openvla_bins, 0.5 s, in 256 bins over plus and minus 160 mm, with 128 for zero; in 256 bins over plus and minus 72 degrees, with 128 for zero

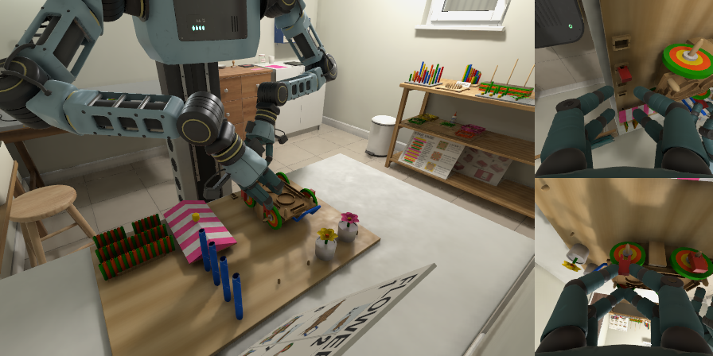R 7 39 571, 52 62 59, -57 -26 78, 9, tips 19 -12 129, 19 13 131, -19 5 127, -19 -5 128. L -46 -26 753, -28 96 -4, 55 12 -82, 25, tips 18 20 131, 19 -21 131, -19 -20 131, -19 21 131. Base. Camera 429, 0 -86 -51

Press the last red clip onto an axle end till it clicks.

128 128 128 128 128 128 0 128 128 128 128 128 128 128 128 128 128 128 128 129 131 128 128 128 128 57 128 128 128 128 128 128 128 128 128 128 128 128 128 128 128
